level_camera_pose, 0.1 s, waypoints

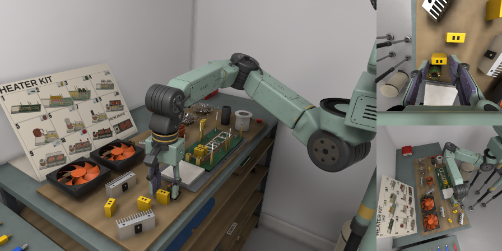R -44 461 589, 0 100 0, -92 0 40, 46. Base. Camera 514, 2 42 91, 100 -4 0
R489615397500600500408500540046 B500500500

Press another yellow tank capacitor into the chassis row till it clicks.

R489617397500600500408500540046
